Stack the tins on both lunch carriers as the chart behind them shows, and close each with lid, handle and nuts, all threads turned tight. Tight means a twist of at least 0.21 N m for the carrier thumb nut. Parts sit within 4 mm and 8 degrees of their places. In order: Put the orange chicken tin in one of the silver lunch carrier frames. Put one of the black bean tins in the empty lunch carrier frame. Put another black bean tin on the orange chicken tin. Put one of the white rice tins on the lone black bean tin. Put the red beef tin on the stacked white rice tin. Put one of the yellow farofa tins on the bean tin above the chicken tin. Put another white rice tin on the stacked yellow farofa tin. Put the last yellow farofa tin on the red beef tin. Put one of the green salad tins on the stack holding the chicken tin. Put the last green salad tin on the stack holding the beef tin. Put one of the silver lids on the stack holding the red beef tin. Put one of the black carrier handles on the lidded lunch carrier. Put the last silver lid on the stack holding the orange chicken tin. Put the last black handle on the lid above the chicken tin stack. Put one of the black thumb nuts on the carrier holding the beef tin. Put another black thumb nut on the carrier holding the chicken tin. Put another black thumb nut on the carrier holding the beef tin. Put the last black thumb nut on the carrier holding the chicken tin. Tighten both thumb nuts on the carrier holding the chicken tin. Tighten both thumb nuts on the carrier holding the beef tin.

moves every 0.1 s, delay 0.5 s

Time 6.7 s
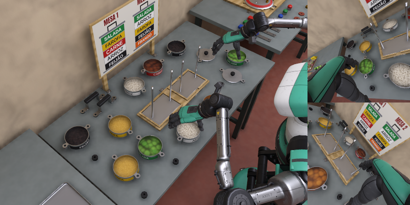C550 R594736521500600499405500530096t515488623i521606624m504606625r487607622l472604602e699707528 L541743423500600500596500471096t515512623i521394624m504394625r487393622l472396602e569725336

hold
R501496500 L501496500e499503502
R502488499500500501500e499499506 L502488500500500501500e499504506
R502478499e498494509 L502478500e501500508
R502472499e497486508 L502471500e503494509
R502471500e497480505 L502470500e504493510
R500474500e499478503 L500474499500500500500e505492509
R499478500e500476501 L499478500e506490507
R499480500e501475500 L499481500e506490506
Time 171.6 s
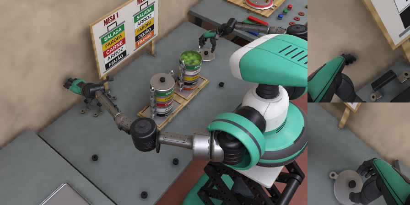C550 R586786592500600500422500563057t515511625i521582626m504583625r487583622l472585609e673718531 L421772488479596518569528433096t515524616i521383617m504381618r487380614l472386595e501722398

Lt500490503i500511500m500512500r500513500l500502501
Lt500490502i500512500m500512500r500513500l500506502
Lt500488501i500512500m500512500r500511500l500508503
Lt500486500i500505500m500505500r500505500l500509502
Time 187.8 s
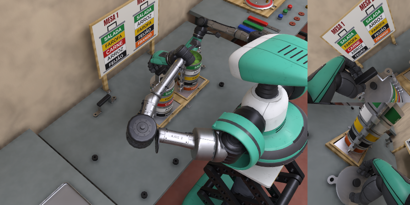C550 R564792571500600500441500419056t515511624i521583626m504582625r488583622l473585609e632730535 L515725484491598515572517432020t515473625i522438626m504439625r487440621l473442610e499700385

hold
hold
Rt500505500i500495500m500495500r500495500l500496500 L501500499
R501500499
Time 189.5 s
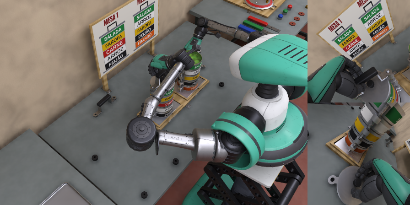C550 R564792571500600500441500419029t515523625i521567626m504567625r488567622l473573609e633731535 L516729484491598515571517432019t516472624i522438626m505438625r488439621l473442610e498702385

Rt501509498i500494498m500499499l500491500 L500498500
Rt501517495i500491497m500498498l500492500 L500497500
L500497499501501499500
Rt501515496m500496498 L499497499502501499500
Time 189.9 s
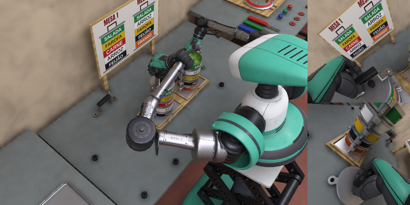C550 R564792571500600500441500419019t515527625i521561626m504561626r488560622l473567609e633731535 L515729484492598515572517432019t516472624i522438626m505438625r488439621l473442610e498702385

Ri499491497l500499500 L499498499502501499500
hold
Rt501515496 Li499512496m499504498r500501500
Ri500490497
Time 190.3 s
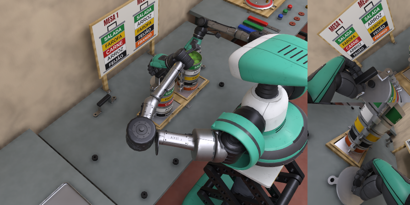C550 R564792571500600500441500419017t515528625i521559626m504560625r488554622l472558610e633731535 L515729484492598515572517432019t516472624i522438626m505438625r488439621l473442610e498702385

Rt502516496m501495498
Ri499490497
Rt502516495
Rt502517495
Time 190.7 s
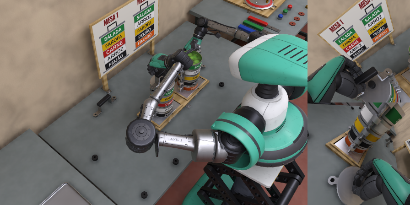C550 R564792571500600500441500419016t515529624i521559626m504561625r488554622l473555609e633731535 L515728484493598518571517432019t516472624i522438626m505438625r488439621l473442610e498703383

Ri499489496 L501500500501500499500
L501502500502500499500t501482495r500503499
Rt502518495 L500504499
Rm500494498 L500504499
L500504500
Rt502519494 L500505500
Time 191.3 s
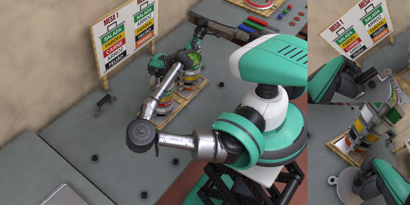C550 R564792571500600500441500419016t515529624i521559626m504561625r488554622l473555609e633731535 L515728484493598518571517432019t516472624i522438626m503438625r488439621l473442610e498703383

L500505500
L500504500
hold
L500499500
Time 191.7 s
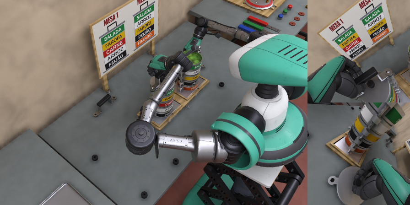C550 R564792571500600500441500419016t515529625i521559626m504561625r488554622l473555609e633731535 L515729483494598519571518432019t516473625i522438626m503439625r487440621l473442610e498704382

L500499500
hold
hold
hold
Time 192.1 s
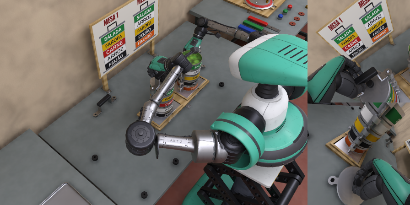C550 R564792571500600500441500419016t515529624i521559626m504561626r488554622l473555609e633731535 L515731484494598519571518432019t516473625i522438626m503439625r487440621l473442610e498705382

hold
R500498500 Lt500482495m501503499
R500490500 Lt500491498i499505498m500502499r500501500
R500478499500502500500 Lt500501500i500499500m499500500r500499500
R500460498500509500500 Lm500499500l500499500
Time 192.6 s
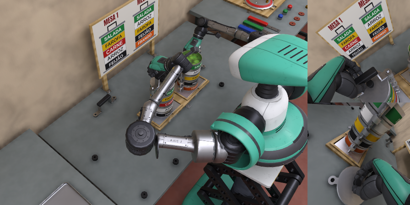C550 R564792571500600500441500419016t515529624i521559626m504561626r488554622l473555609e633731535 L515731484494598519571518432019t516473625i522438626m503439625r487440621l473442610e498704382

R500446496501517499500 L501498499t500501500i500499500m500498500r500498500l500498500
R499439494501525499500 L501491499t500502500i500498500m500497500r500497500l500497500
R498440492501529499500e537478502 L499481499t500503500i500497500m500496500r500496500l500496500
R498441492501531499500 L488471500499500500500t500507500i500490500m500491500r500490500l500487500
R498442492500531498500 L475470501498499500500t500511500i500486500m501486500r500488500l500485500
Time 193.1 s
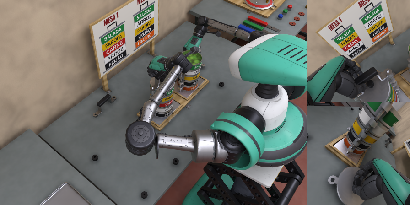C550 R564788571500600500440500420016t515530624i521560626m504561626r488554622l473555609e634729536 L515731484494598519571518432021t516474625i522437626m503438625r487439621l473442610e498704382

R498443492500531498500 L461490501497499499500t499508499r500488500l500487500
R498443492500531499500 L452517501497499499500i499494499r500492500l500490499
R497443492500531499500 L447534501497499499500t500501500
R497444492499531498500 L446537501497498499500m500499500e499513492
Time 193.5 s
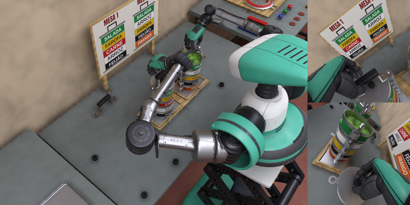C550 R563766569502600502419502442016t515530624i521560626m504561626r488554622l473555609e648722537 L515728484494598519571518432026t516476625i522435626m503435625r487436621l473439610e498703382

R496447489499531498500 L447537501497498499500
R496453486499531498500e492481501 L448537500497499499500
R494461481500531498500 L448538500497499499500
R493467477500531498500 L448538501497499499500
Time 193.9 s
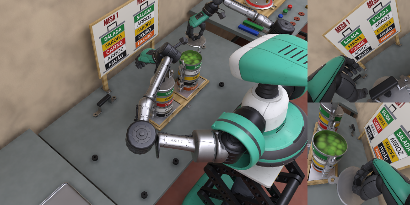C550 R563743566504600502402504480016t515530624i521560626m504561626r488554622l473555609e656715537 L501724484495599515572514432049t515486624i522421626m504421625r487422621l473422610e498703381

R491476471499531499500 L448538502497498499500
R490484466498531499500 L448538501496498500500
R488495459498531498500 L448538501496499500500
R487505455499530498500 L449537501497499500500
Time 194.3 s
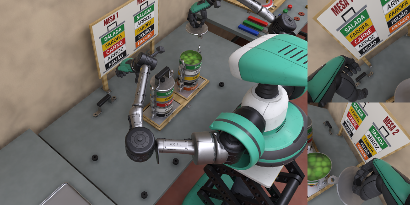C550 R561724562506600499402506518016t515530624i521560626m504561626r488554622l473555609e655708537 L483736484496599511573510433051t515486625i521420625m504421625r487420621l473419609e498708378

R488520460499525499500e478497500 L453534502498499500500
R491530469499519499500e486501500 L461530502498499500500
R496530483499511499500 L476523501
R499522493499504500500 L490516501
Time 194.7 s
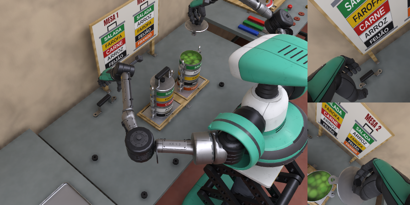C550 R558712551507600495421509561016t515530624i521560626m504561626r488554622l473555609e649703537 L459753484499600505575504434051t515486625i521420625m504421625r487420621l473419609e498714383

R501513499 L498509501
R501507499t503518495i499488496m500493497 L500503500
hold
R500501500
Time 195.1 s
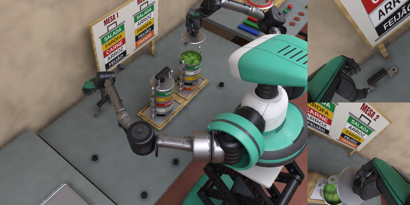C550 R553718535506599492447510584016t515530624i521560626m504561626r488554622l473555609e640701538 L441768484500600500575500434051t515486625i521420625m504421625r487420621l473419609e499719393

hold
hold
hold
R501499500500498501500t501517495 L505506504
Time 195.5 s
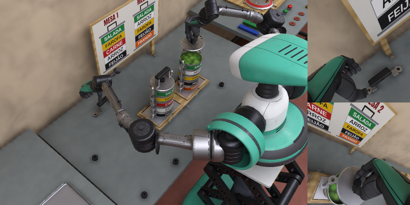C550 R553725533506599491450511586016t515530624i521560626m504561626r488554622l473555609e641703538 L438772484500600500575500434051t515486625i521420625m504421625r487420621l473419609e500720396

R501499500500496502500 L510514508500499500500
R501499501500495503500 L514523512
R501499501500496503500 L514527512e502509509
L510524509e502506508
L506517505
